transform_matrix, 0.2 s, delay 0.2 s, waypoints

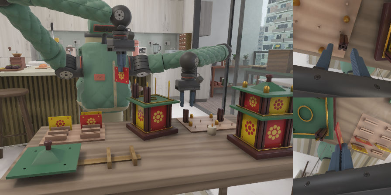R 615 27 1039, 0 0 -100, 49 -87 0, 2. L 591 347 861, 0 0 -100, -5 -100 0, 38. Camera 1490 -108 1115, -94 26 -22, 27 96 1
right matrix: 0.869 0.494 -0.003 0.615 0.494 -0.869 -0.003 0.027 -0.005 0.001 -1.000 1.039; gripper: 0.002
left matrix: 0.999 -0.048 -0.004 0.591 -0.048 -0.999 0.001 0.347 -0.004 0.000 -1.000 0.861; gripper: 0.038

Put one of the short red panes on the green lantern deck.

right matrix: 0.963 0.269 -0.004 0.644 0.269 -0.963 -0.003 0.096 -0.005 0.001 -1.000 1.069; gripper: 0.000
left matrix: 0.999 -0.047 -0.002 0.591 -0.047 -0.999 0.000 0.347 -0.002 0.000 -1.000 0.861
